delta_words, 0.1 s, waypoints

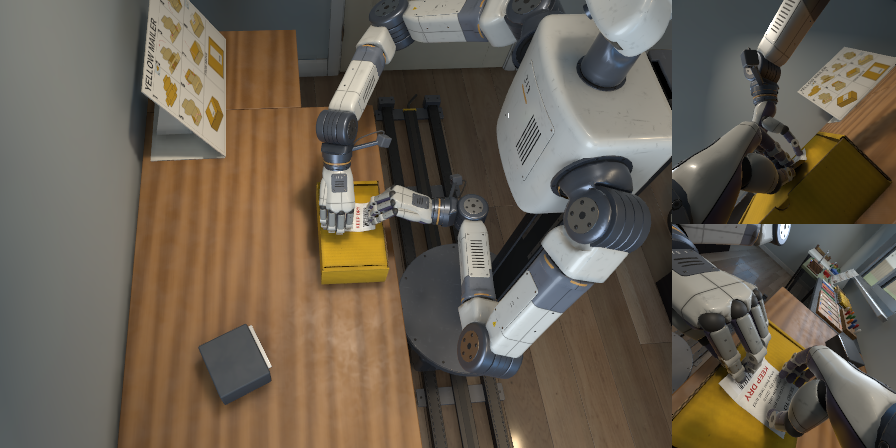R 72 1165 650, 0 100 0, 7 0 -100, 46, tips 15 15 124, 21 75 125, 4 77 125, -12 77 122, -28 80 109. L 144 1160 665, -75 66 1, 65 74 -19, 0, tips 16 -40 125, 21 -52 126, 5 -51 124, -12 -48 121, -28 -49 109. Camera 1256, 4 88 47, 100 -5 0

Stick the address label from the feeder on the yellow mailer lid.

R down 7 away 2 cw 1 close 1t500502499i500503501m500501500r500501500l500500500 L up 1 tipaway 0t502494498i500505498m500501500r500500500
